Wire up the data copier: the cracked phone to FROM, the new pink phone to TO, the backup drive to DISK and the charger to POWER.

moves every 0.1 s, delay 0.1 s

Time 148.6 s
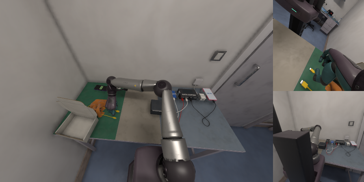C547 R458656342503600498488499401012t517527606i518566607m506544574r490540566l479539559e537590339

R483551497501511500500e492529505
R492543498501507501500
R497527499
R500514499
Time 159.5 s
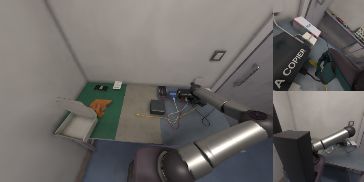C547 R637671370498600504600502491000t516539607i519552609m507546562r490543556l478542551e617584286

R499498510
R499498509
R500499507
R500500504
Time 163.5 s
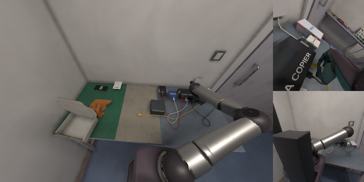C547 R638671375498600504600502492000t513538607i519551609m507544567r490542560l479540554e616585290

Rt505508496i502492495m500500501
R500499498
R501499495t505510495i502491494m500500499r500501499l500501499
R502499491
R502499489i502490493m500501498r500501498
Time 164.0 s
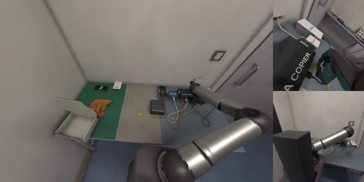C547 R638671374498600504600502492000t514538607i519551609m507544568r490542560l478540555e616585290

R502499490t504512494i502489492l501500499
R501499493
Rt504513493i502488491m500500498r500500499l500501498
hold
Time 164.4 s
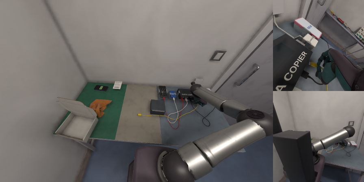C547 R639671371498600504600502492000t514539607i520551609m507544566r490542559l479541553e617584287

Rt504514492i502487490r499501498
hold
Ri503486490m500501498l500500499
hold
R499499500
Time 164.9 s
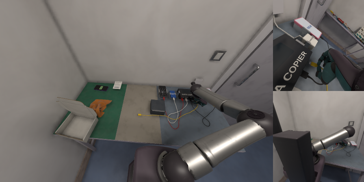C547 R639671371498600504600502492000t514539607i519551609m507545564r489543557l478542552e617584287

hold
hold
hold
R498499502500503502500
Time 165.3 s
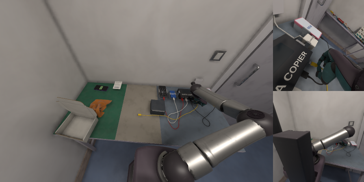C547 R639671371498600504600502492000t514539607i519551609m507545563r489543557l478541551e617584287

R497499505500506504500
R497499506500506504500
R497499506500505504500
R498499505
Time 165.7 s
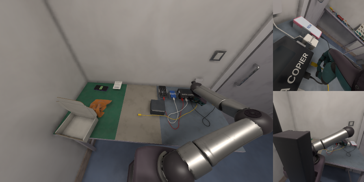C547 R638671373494600504599506486000t514539607i519551609m507545563r489543557l478541551e616585290

R499499504501502501500
R499499503
R500500502
R500500502
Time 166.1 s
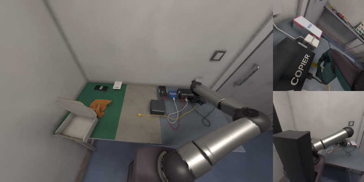C547 R638671374493600504598507484000t514539607i519551609m507545563r489543557l478541551e616586291

R500501502500500500500t506517489i504484487r500500499
Rt506519487i504482485
R499500503t507522485i505480483
R499499504t507524483i505478480
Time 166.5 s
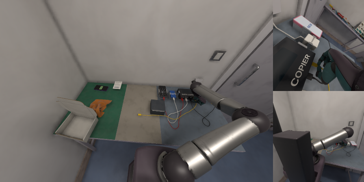C547 R638672375493600504598507484000t514539607i519552609m507545563r490543556l478541551e616587291

R498498505t508525482i506477479
Rt508525481
Ri506476478
Rt508526480i506476477
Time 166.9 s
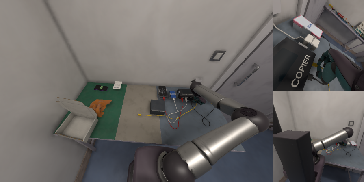C547 R638672375493600504598507484000t514539607i519552609m507545563r490543556l478541551e616587292

hold
hold
R498498503500501500500
R498498502
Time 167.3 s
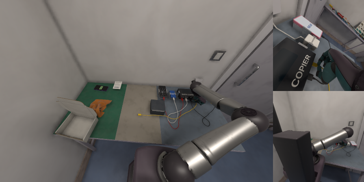C547 R639672375493600504598507484000t514540607i519552609m507545563r490543556l478541551e616587292

R498498502500502500500
Re501504501
hold
R499499503
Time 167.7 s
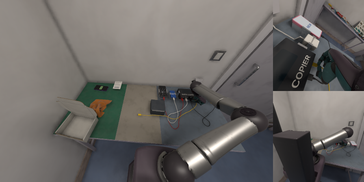C547 R639672375493600504598507482000t513540607i519552609m507545563r490543556l478541551e616587292

hold
hold
hold
R498498503501498500500
R497498503501497500500
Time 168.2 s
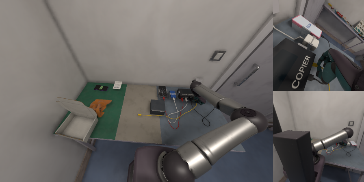C547 R639672375493600504598508482000t513540607i519552609m507545563r490543556l478541551e616588292

R497497503501496500500
R496498504500495500500
R496498504500495500500
R495498505500495500500
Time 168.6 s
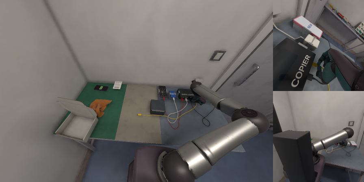C547 R639672375493600504599508485000t513540607i519552609m507545563r490543556l478541551e616588291

hold
hold
R496498504501498500500
hold
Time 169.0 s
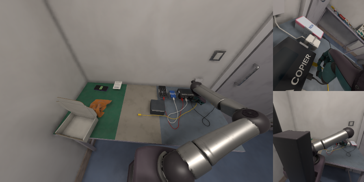C547 R638672375493600503599508488000t513540607i519552609m507545563r490543556l478541551e616587291

hold
hold
R497498504
R498498504
R499498503
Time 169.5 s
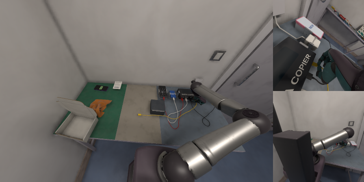C547 R638671375493600504599508489000t513540607i519552609m507545563r490543556l478541551e617587291

R499499503
R500499502
R500499502
R500498502
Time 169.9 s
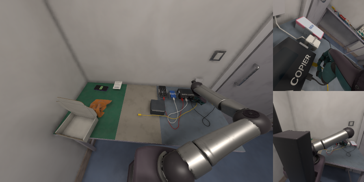C547 R639671375493600504599508489000t513540607i519552609m507545563r490543556l478541551e617587290

R500498501
hold
hold
R499499501
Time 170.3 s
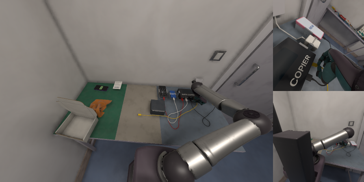C547 R639671375493600504599508489000t513540607i519552609m507545563r490543556l478541551e617587290

hold
hold
R499499500
hold
R499499499
R500499498
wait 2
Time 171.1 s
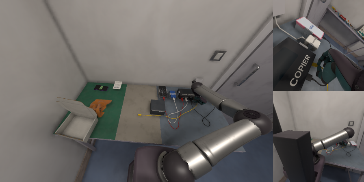C547 R639671375493600504599508490000t513540607i519552609m507545563r490543556l478541551e617587289

hold
R500499499
hold
R500499500
R500499501
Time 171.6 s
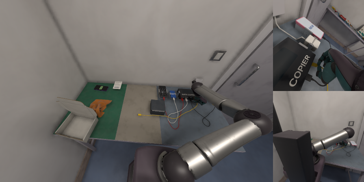C547 R640671375493600504599508490000t513540607i519552609m507545563r490543556l478541551e617587289

R500499502
R499499503
R498499503
R498499503t508524481i506476478
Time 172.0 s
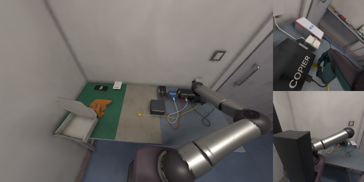C547 R640672375493600504599508489000t513540607i519552609m507545563r490543556l478541551e617587290

Rt508522484i505478481
Rt507519486i504480484m500499501
Rt507517489i504483487m500499502r500500501l501500501
Rt506514491i503485489r500499502
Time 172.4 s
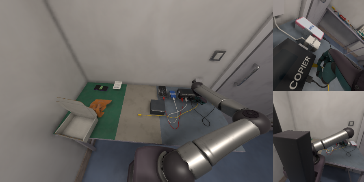C547 R640672375493600504599508489000t513540607i519552609m507545563r490543556l478541551e617588290

Rt506511493i502488491m500500503r500499503l501499502
R496498501t506507495i502491493l501499502
R495498501t505505497i501493495m500500503r500499502l500499503
R493498501m500499503r500499502
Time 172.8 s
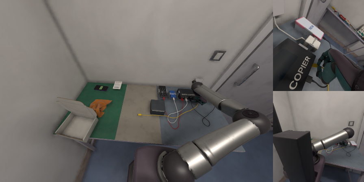C547 R640672375493600504599508489000t513539607i519552609m507544566r490542559l479540553e617588290

R493499501t505507497i502492495
R492499501t505507496
R492499502t505508496i502491494m500500499l501500500
R491498504t503509495i499490494r500501499l501500499
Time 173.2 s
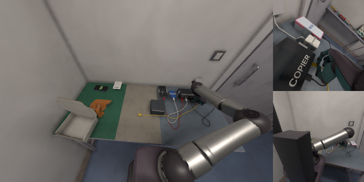C547 R639672375493600504599508489000t515539607i522552609m507543569r490541561l478540555e617587290

R492498504i500490494m500501498r500501498
R493498503t504510494i502489492m500501498l500501498
R492499503t504511494i502488492m500500497r500501498
Rm500500497r500501498l500501498
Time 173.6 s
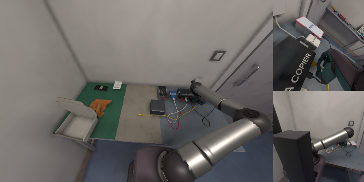C547 R638671375493600504599508489000t515539607i520552609m507544567r490542559l478541554e616587290

Rr500501498l500501498
hold
Ri502488492m500501499r500501498
hold
